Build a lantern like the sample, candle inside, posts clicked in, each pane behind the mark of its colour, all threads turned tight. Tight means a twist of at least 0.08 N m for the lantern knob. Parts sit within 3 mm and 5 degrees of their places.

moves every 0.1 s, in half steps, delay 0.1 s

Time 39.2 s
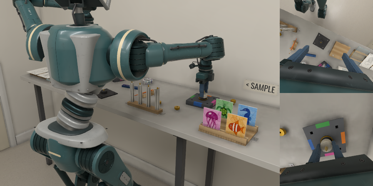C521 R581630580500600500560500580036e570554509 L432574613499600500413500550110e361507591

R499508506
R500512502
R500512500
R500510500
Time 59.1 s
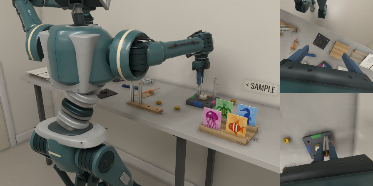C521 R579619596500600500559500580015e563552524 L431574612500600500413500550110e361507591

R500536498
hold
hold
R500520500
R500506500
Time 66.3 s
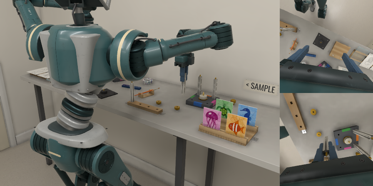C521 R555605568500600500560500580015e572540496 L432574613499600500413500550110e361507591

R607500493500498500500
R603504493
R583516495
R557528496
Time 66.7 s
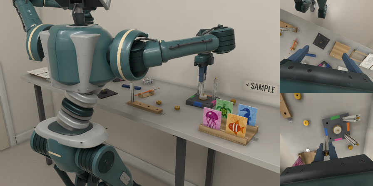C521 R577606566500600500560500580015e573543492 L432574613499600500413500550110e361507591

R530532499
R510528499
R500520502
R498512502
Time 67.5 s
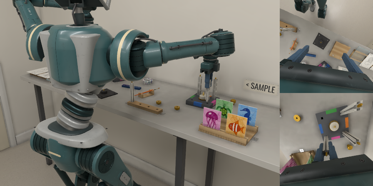C521 R583613566500600500560500580015e574546492 L432574613499600500413500550110e361507591

hold
R502504498
R502508498500498500500
R502512498
R502514500
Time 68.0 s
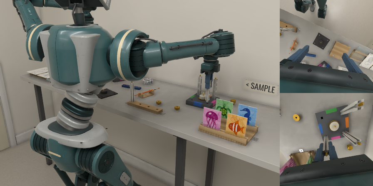C521 R583614566500600500559500581015e574546492 L432574613499600500413500550110e361507591

R500516500
R500516500
R500510500e500498504
R500504500e500496504
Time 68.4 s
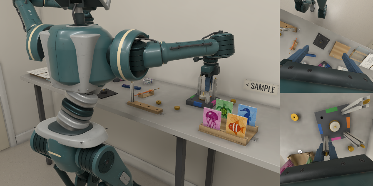C521 R583618566500600500559500581015e574548493 L432574613499600500413500550110e361507591

Re500496502
hold
R500502500
R500508500
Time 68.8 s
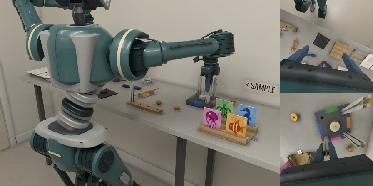C521 R583618566500600500559500581015e574547493 L432574613499600500413500550110e361507591

R500516500
R500520500
R500528498
R500532498500500500500
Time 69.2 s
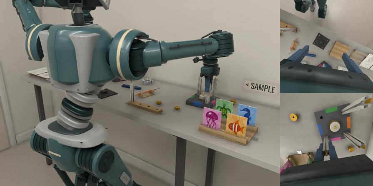C521 R583618566501600500559499581015e574547493 L431574612500600500413500550110e361507591

R500536498
R500536500
hold
hold
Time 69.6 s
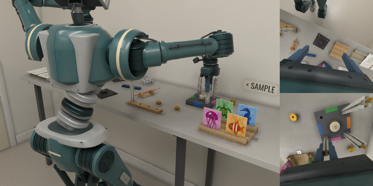C521 R583619566501600501559499581015e574547494 L431574612500600500413500550110e361507591

R500520500
R500506500
R500502500
R500500500500500500510
hold
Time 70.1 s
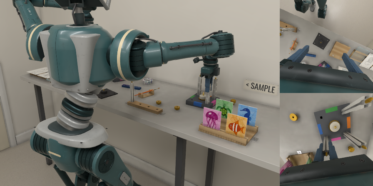C521 R583619566500600501559499581015e574548493 L432574613499600500413500550110e361507591

hold
hold
R500494500
R500472500
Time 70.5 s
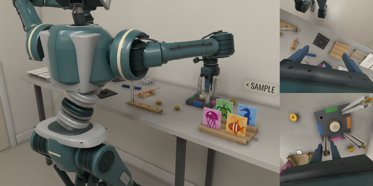C521 R583619566500600501559499581025e574547493 L432574613499600500413500550110e361507591

R500446502
R496420502
R488408503
R459418506e494464499
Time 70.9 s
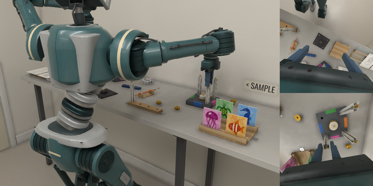C521 R583608566500600501559499581025e574544492 L432574613499600500413500550110e361507591

R428438511
R406462514
R396482517500502500503
R394496517
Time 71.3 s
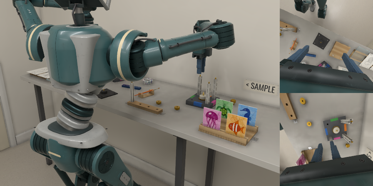C521 R570594568501600501559499581025e572538493 L432574613499600500413500550110e361508591

R392502517500502502500
R392504517500502502500e488482541
R392506517
R392508517500502500500
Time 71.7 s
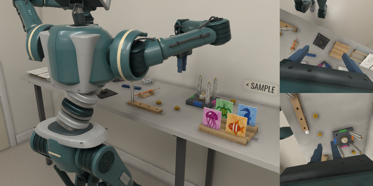C521 R547594571501600500560499580028e570535500 L432574613499600500413500550110e361507591

R392510517
R392508517
R392506517500502502500e467484567
R392506517e458482570
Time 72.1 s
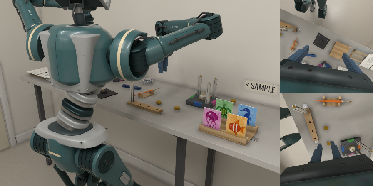C521 R524596574501600500561499579028e566533512 L432574613499600500413500550110e361507591

R392508517500502500500
R392510517
R396512515
R416522513
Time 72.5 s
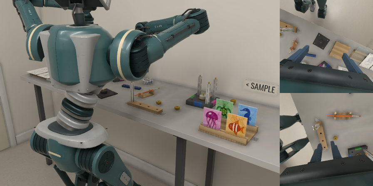C521 R501597577501600500562500578028e556530528 L432574613499600500413500550110e361507591

R441530510
R469530505502502500500
R490522501
R500514500
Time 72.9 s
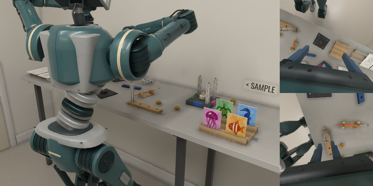C521 R488603579501600500563500578028e548531537 L432574613499600500413500550110e361507591

R502508500
hold
hold
hold
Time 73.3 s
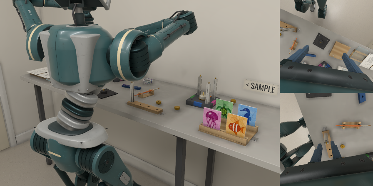C521 R488605579501600500563499578028e548532538 L432574613499600500413500550110e361507591

R500520500
R500540500
R500558500e497522512
R502562500
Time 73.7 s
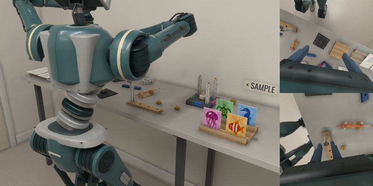C521 R488610579501600500563499578028e548534538 L432574613499600500413500550110e361507591

R502552500
R500538500
R500520500
hold
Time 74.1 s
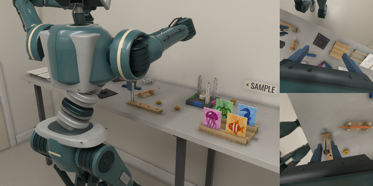C521 R488620579500600500563500578028e547539540 L432574613499600500413500550110e361507591

hold
R500498500500500500479
hold
R500500500
hold
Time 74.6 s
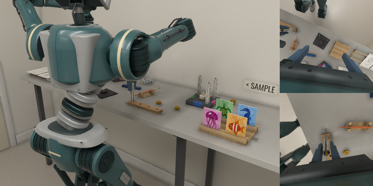C521 R488620579500600500563500578016e547540541 L432574613499600500413500550110e361507591

hold
hold
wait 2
R500484500
R500466500
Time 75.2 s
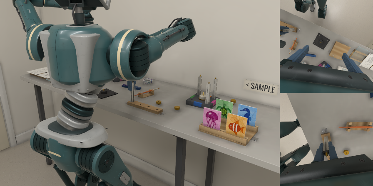C521 R488620579500600500563500578015e547540541 L432574613499600500413500550110e361507591

R504446500
R516438500
R548446499
R583464499
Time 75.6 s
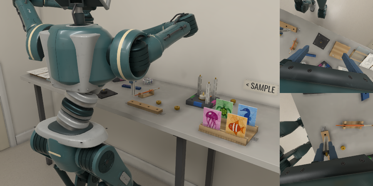C521 R490609579501600501563499578015e549535538 L432574613499600500413500550110e361507591

R605482497
R613492498498498500500
R613498498e543506438
R611500498500498500500e537506440
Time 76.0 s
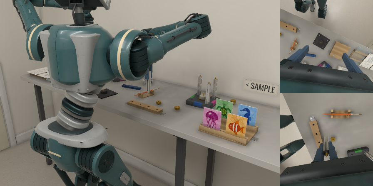C521 R512605579500600500562500578015e559534525 L432574613499600500413500550110e361507591

R613498498500496500500e532508443
R613498498
R613498498
R611500498500498498500
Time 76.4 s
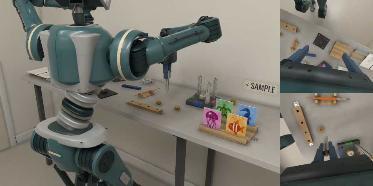C521 R536605579500600500560500580015e566536513 L432574613499600500413500550110e361507591

R613498498
R609502497500498500500
R591514498500498500500
R568526499
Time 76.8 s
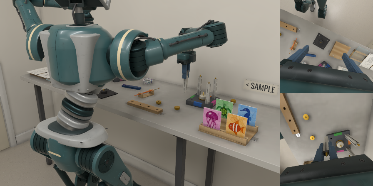C521 R559605579500600500559500580015e570540505 L432574613499600500413500550110e361507591

R538530500
R512530499
R500522500
R498514502e498496504
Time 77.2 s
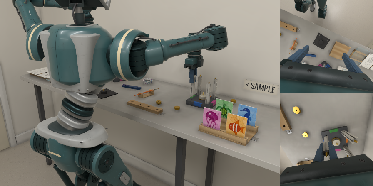C521 R566611579500600500559500581015e571543505 L432574613499600500413500550110e361507591

R500506502e498492504
R500502500e500500502
R500502500
hold
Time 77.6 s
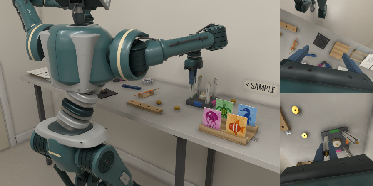C521 R566613579500600500559500581015e571543505 L432574613499600500413500550110e361507591

hold
hold
R500504498
R500508498
R500512498
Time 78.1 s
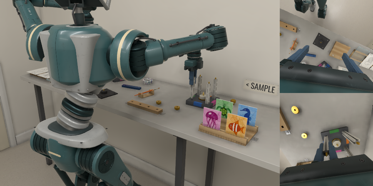C521 R566614579500600500559499581015e571543505 L432574613499600500413500550110e361507591

R500516500
R500518500
R500516500
hold
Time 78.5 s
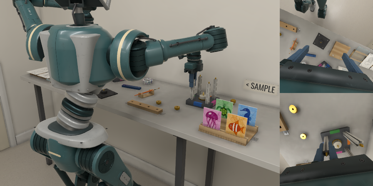C521 R566617579500600500559500581015e571545505 L432574613499600500413500550110e361507591

hold
R500500500
hold
R500502500
R500508500
R500516500
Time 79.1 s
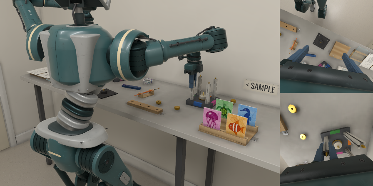C521 R566618579500600500559500581015e571545505 L432574613499600500413500550110e361507591

R500520500
R500528500
R500534498
R500538498
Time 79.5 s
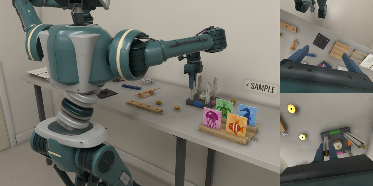C521 R566618579501600500559499580015e571545506 L431574612500600500413500550110e361507591

hold
hold
hold
R500520498
R500506500
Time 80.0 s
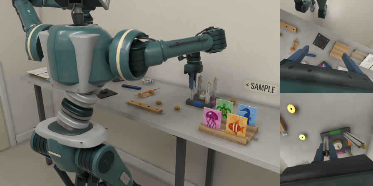C521 R566618579501600500559499581015e571546506 L431574612500600500413500550110e361508591

R500502500
R500500500500500500510
hold
hold
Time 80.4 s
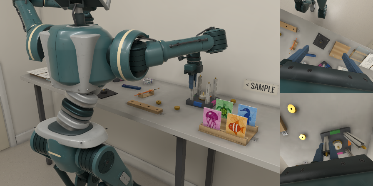C521 R566618579500600500559500581022e571546506 L432574613499600500413500550110e361508591

hold
R500494500
R500472500
R500446500
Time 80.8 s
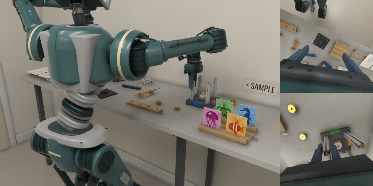C521 R566618579500600500559500581025e571545506 L432574613499600500413500550110e361507591

R500420498
R505408490e498460482
R516422463e504466458
R529448433500502502496
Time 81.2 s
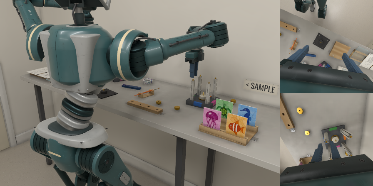C521 R567601577501600501559499581025e571540503 L432574613499600500413500550110e361507591

R540476412
R545496402500502500497
R545510400498502500500
R543518402498504500500
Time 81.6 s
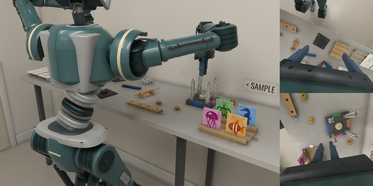C521 R575596559501600501560499580020e573539486 L432574613499600500413500550110e361507591

R543522400
R543522400500502500500
R543524400500502502500
R542526406
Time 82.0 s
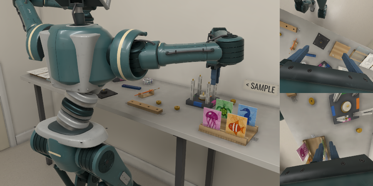C521 R585601538501600501562499578020e572546466 L432574613499600500413500550110e361507591

R534534423498502500500
R524538448
R513534473
R505524490
